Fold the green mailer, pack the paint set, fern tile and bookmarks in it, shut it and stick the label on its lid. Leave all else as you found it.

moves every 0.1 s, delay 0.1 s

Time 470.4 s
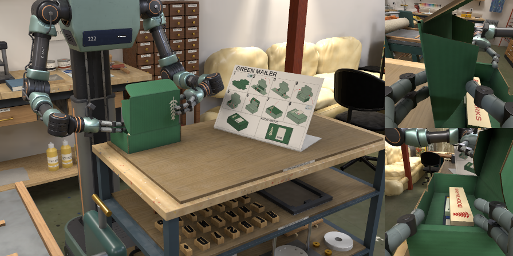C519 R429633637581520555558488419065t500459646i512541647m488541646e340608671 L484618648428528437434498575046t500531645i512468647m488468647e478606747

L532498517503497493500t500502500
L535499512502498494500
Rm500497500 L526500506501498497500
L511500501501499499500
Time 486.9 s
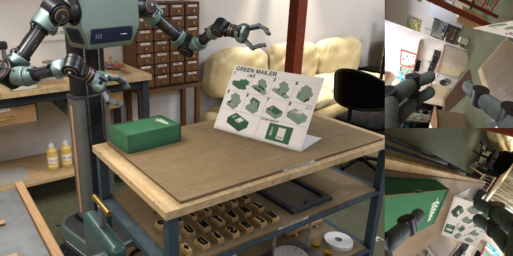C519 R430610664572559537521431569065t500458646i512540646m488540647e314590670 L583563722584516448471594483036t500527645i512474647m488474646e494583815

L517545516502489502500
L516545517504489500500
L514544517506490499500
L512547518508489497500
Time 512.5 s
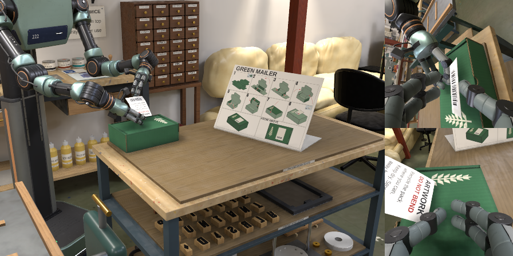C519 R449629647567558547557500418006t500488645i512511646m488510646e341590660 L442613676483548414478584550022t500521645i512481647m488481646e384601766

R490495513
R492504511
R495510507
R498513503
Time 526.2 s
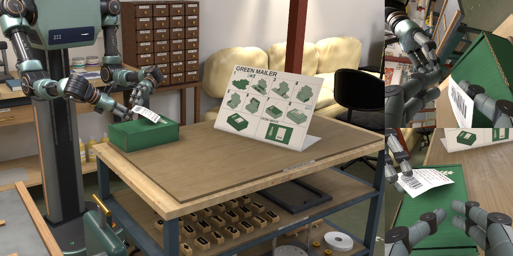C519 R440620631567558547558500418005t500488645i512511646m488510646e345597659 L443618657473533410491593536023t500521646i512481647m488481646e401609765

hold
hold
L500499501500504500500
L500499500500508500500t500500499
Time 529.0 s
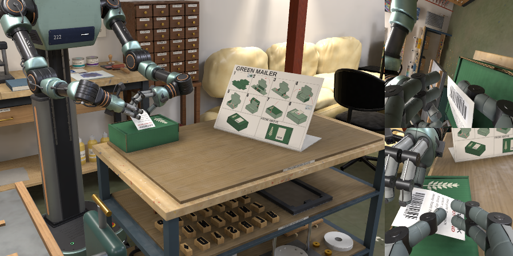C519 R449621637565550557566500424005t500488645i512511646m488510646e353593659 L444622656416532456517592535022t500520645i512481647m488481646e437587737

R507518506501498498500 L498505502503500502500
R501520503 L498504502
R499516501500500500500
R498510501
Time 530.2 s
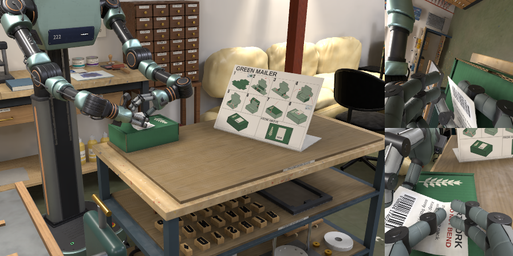C519 R453631640565546560569498427004t500488645i512511646m488508645e357589657 L443624656415531457515591538022t500521645i512481647m488481646e439585736

Rm500506503
hold
Rm500507504
Rm500508504
L501499499
Rm500509504 Lt500499501
Rm500509504 L501500500
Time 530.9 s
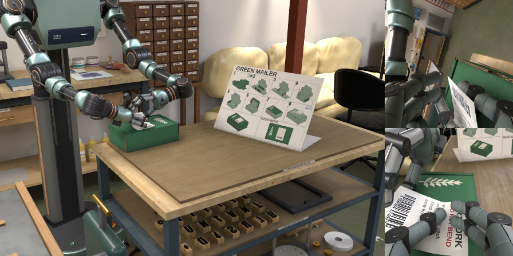C519 R453631640565546560569498427004t500488645i512511646m488509646e357589657 L443624656415531457515591538022t500520645i512481647m488481646e439585736

Rm500510504
hold
L500499499502499501500
R498509501m500511504 L500500499507497504500
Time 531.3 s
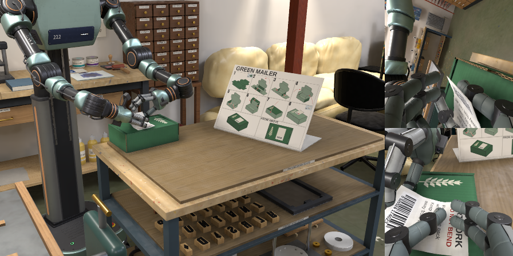C519 R453631640565546560569499427005t500488645i512511646m488509646e357589657 L443625656415531457515591538022t500520646i512481647m488481646e439584735

R498510501m500512505 L501501499513495506500
R498511501 L501501498516494508500t500501499
Rm500513505 L501501498517494508500
L501502499516494508500
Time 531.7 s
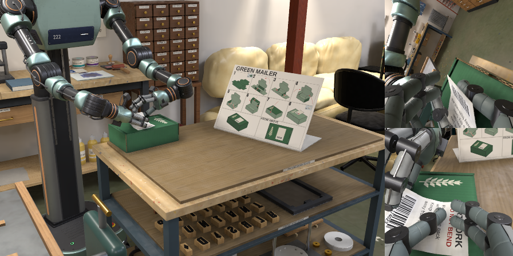C519 R453631640565546560569498427005t500488645i512511646m488509646e357588657 L444625656415531457505585553022t500520646i512481647m488481646e440583735

Rm500514505 L501503500516494508500
L501503501516494508500
Rm500515505 L501502501517494508500
L501502501516494508500
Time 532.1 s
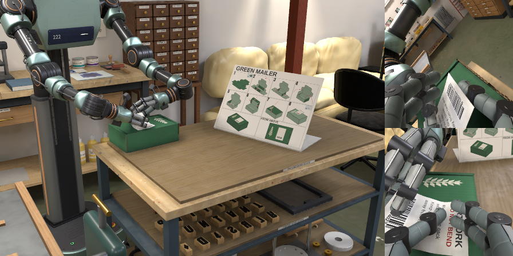C519 R453631640565546560569498427005t500488645i512511646m488509646e357588657 L444626655415531457490570571022t500520645i512481647m488481646e441582734

Rm500516505 L500502502515494508500
Rm500516506 L499503504513494507500
Rm500517506 L498503506512494506500t500501501
L497502507509495504500
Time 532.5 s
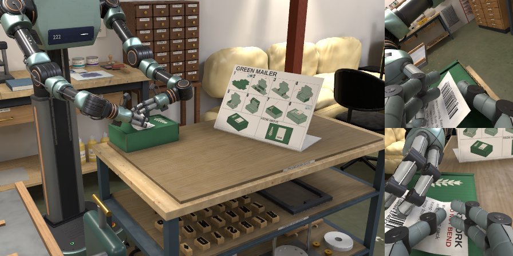C519 R453631640565546561569498427004t500488645i512511646m488509646e357588657 L444627656416531456477552582021t500519645i512481647m488481646e440583735

Rm500518506 L497501506506496503500
L498500505504497502500
L498500505502498502500
Rm500518505 L498501505
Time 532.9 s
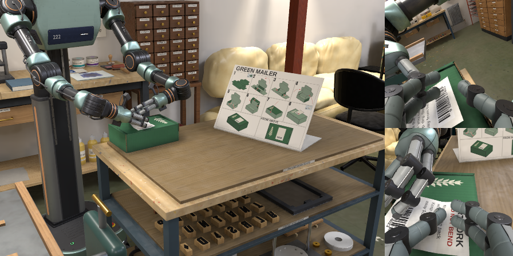C519 R453630640565546560569498427005t500488645i512511646m488510646e357588657 L442627658417532454469542585023t500521646i512481647m488481646e437589739

L497501505500499500500
L497500504500498500500
Rm500519506 L498500504
L498500505500499500500
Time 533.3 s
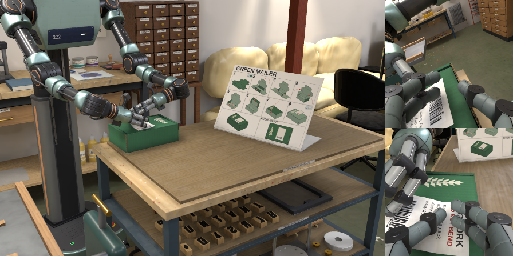C519 R453631640565546560569498427005t500488645i512511646m488510646e357588657 L441628660418532453467541585023t500521646i512481647m488481646e434593742

Rm500519506 L498500505500499500500
L498500503
hold
R499512501m500520506
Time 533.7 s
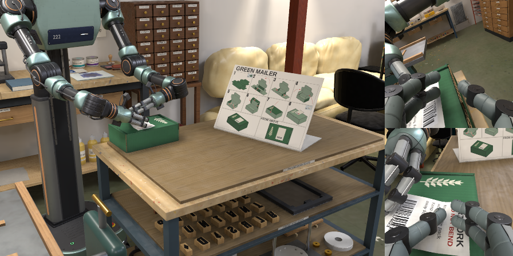C519 R453630640565546560569498427005t500488645i512511646m488510646e357588657 L440627662418532452466541584022t500521646i512481647m488481646e432595745

hold
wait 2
L502501499
hold
Rm500521506
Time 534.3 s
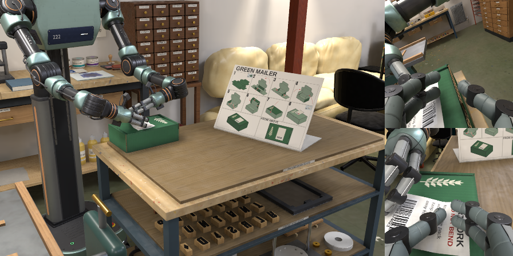C519 R453631640565546560569498427005t500488645i512511646m488510646e357588657 L440628662418531452466541584022t500521646i512481647m488481646e432595745

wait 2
R499501501 L506489507500499500500
R498492502 L512478514499499500500
R496489507 L516474520498497499500
R492490513m500503500 L517476523496496498500
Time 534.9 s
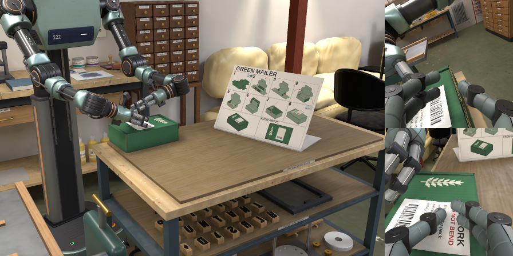C519 R452630640564547560568500427012t500488645i512511646m488523651e357590658 L442623665419532451465542584023t500521646i512481647m488481646e432596748

R489498514m500486496 L517478525495495497500
R491505511m500483495 L518479524495495496500
R496512506m500486496 L519481523495494497500
R499512501 L519483521495494497500
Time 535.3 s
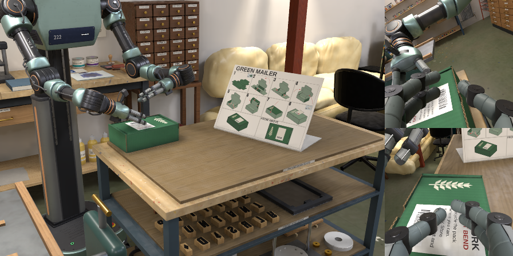C519 R449629645564547560568500427009t500488645i512511646m488518649e353595663 L450614674424532443462548579022t500521646i512481647m488481646e435599759

R500501500 L513489514
R497491501
R494488506
R491490511
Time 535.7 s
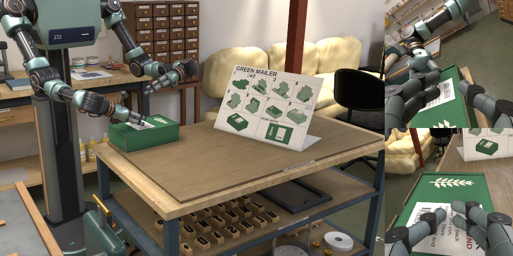C519 R450630645564547560568500427006t500488645i512511646m488511647e353595663 L456610680428532438459552575022t500521646i512481647m488481646e437599767

R490500513
R492507510
R496512505
R499512501
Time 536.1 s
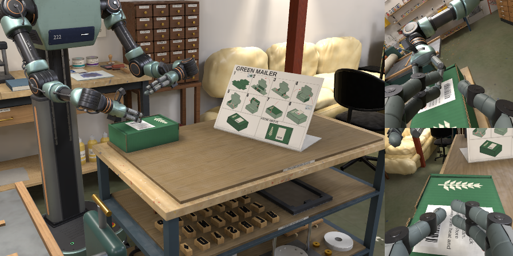C519 R446629649564547560568500427006t500488645i512511646m488511647e350598667 L456609680428532438459552575022t500521646i512481647m488481646e437599767

R499500500
R497490501
R495487506
R492490512
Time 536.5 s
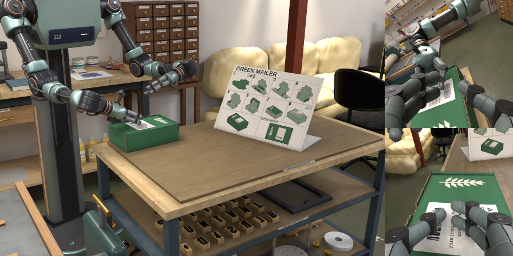C519 R446630649564547560568500427005t500488645i512511646m488510647e349599668 L456610680428531438459552575022t500521646i512481647m488481646e437599767

R491500513
R493507509
R496512504
R498512501
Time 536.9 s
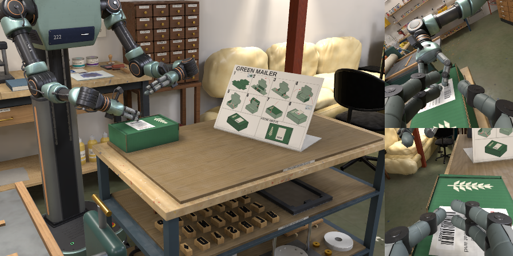C519 R443629654564547560568500427006t500488645i512511646m488511647e347601672 L456610680428531438459552575022t500521646i512481647m488481646e437599767

R499500500
R497490502
R494486507
R491490511
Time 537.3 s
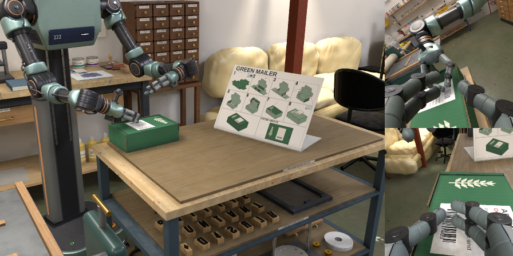C519 R443629654564547560568500427005t500488645i512511646m488510647e346601673 L456610680428531438459552575022t500521646i512481647m488481646e437599767

R491499512
R493507509
R496512505
R498514502
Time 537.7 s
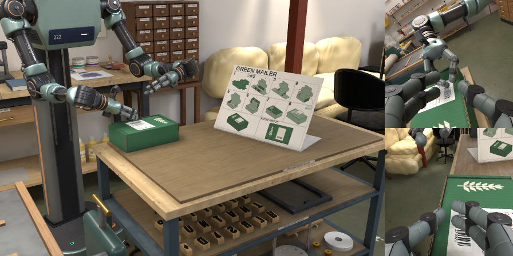C519 R440629658564547560568500427006t500488645i512511646m488511647e344604677 L456610680428531438459552575022t500521646i512481647m488481646e437599767

R499509500
R498504500
R498496500m500502501
R498489500m500502501
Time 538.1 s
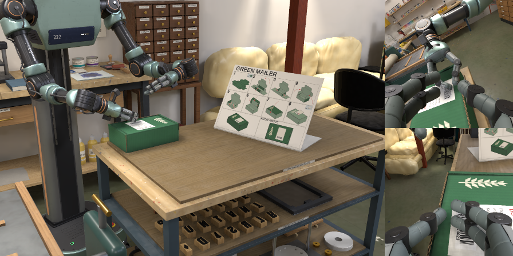C519 R440631658565546560568499427005t500488645i512511646m488510646e343604677 L456610680428532438459552575022t500521646i512481647m488481646e437599767

R499488500
hold
hold
hold
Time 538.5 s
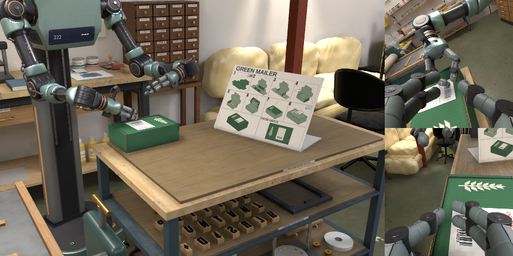C519 R440628658564547560568500427006t500488645i512511646m488511647e343604677 L456610679428531438459552575022t500521646i512481647m488481646e437599767

hold
hold
R500499499 L498499501
L497498501
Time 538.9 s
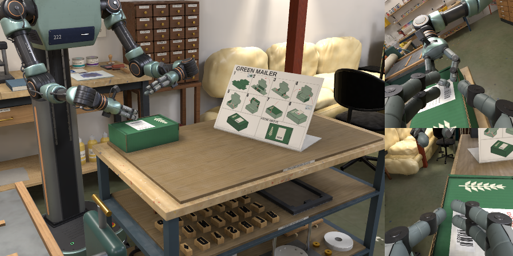C519 R440628658564547560568500427006t500488645i512511646m488511647e343604677 L456610680428531438459552575022t500521646i512481647m488481646e437599767

hold
hold
hold
R493483497t500491500i500509500m500509499 L501497504t500508500i500492500m500491501
R487468493t500483500i500518500m500517499 L504494507t500514500i500486500m500486501
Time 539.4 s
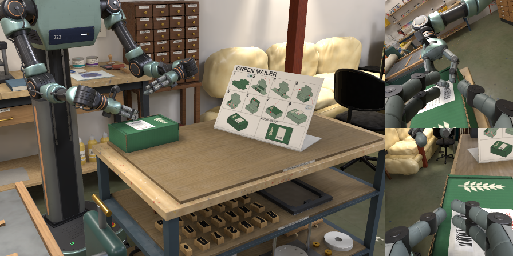C519 R440628658564547560568500427006t500488645i512511646m488511647e344604677 L455609680428532438459552575022t500521646i512481647m488481646e437600768

R479464489t500480500i500521500m500520500 L505493508m500487500
R472468486i500515500 L504493508
R469472484 L504493508
R468473483 L504493508
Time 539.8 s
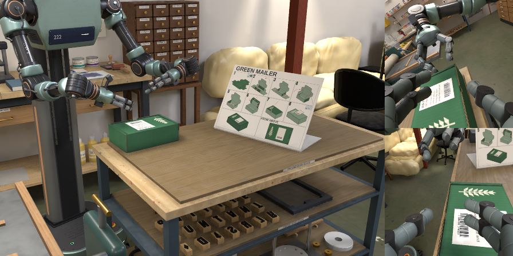C519 R432615654564548560568500427044t500469645i512530647m488530647e338604673 L458607683428531438459552575049t500534646i512468647m488468647e439599770

R468474484 L504493507
R470476485 L504493507
R481485492 L502495505
hold
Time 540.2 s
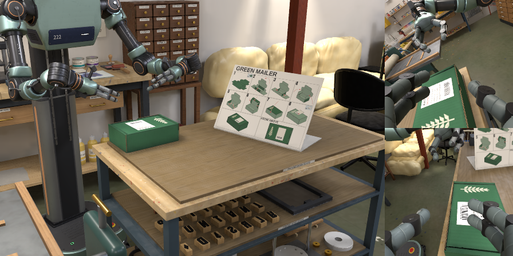C519 R420605647564547560568500427050t500466645i512533647m488533647e328604663 L460605686428532438459552575051t500534646i512467647m488467646e441598772

R499499501
hold
hold
hold
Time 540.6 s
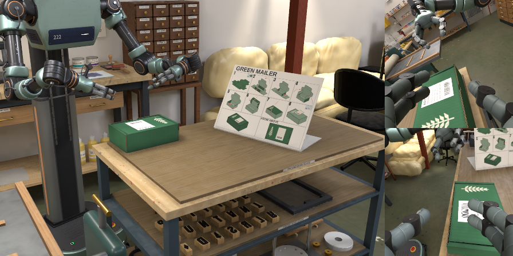C519 R418603646564547560568500427050t500466645i512533647m488533647e326603662 L460604686428532438459552575051t500534646i512467647m488467646e441598773

L498499501
hold
hold
hold
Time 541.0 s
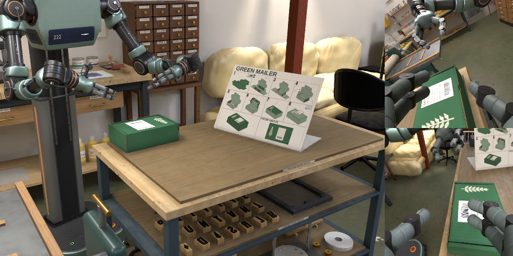C519 R418603646564547560568500427050t500466645i512533647m488533647e326603662 L460604686428532438459552575051t500534646i512467647m488467646e441598773

hold
hold
hold
hold
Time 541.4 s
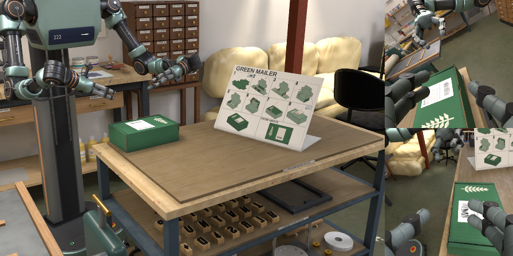C519 R418603646564547560568500427050t500466645i512533647m488533647e326603662 L460604686428531438459552575051t500534646i512467647m488467646e441598773

hold
hold
hold
hold
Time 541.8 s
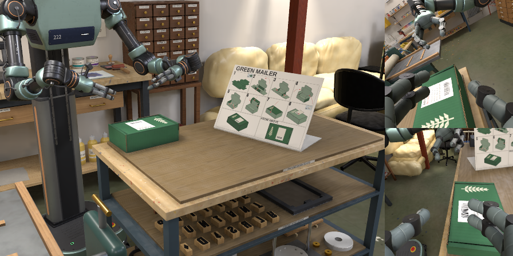C519 R418603646564547560568500427050t500466645i512533647m488533647e326603662 L460604686428532438459552575051t500534646i512467647m488467646e441598773

done
